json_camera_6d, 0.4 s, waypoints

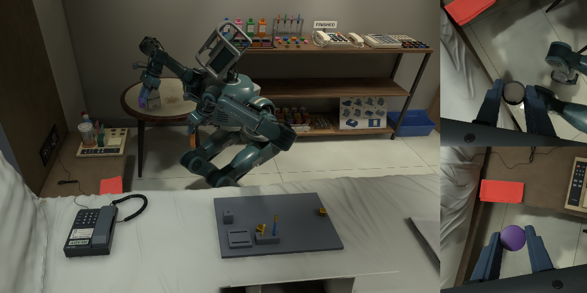R -356 -217 1489, -44 85 30, -53 -51 68, 29. L -114 -73 1351, -41 54 74, 59 -46 66, 27. Base. Camera 1547, 4 -81 -59
{"right": {"position": [-0.356, -0.217, 1.489], "rotation": [-0.725, -0.140, -0.674, -0.531, -0.510, 0.676], "gripper": 0.029}, "left": {"position": [-0.114, -0.073, 1.351], "rotation": [-0.702, -0.700, 0.131, 0.586, -0.463, 0.665], "gripper": 0.027}, "base": [0.000, 0.000, 0.000]}

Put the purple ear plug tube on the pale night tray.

{"right": {"position": [-0.355, -0.217, 1.489], "rotation": [-0.725, -0.139, -0.675, -0.531, -0.511, 0.676], "gripper": 0.028}, "left": {"position": [-0.114, -0.073, 1.351], "rotation": [-0.702, -0.701, 0.130, 0.586, -0.463, 0.666], "gripper": 0.024}, "base": [0.012, -0.016, -0.175]}
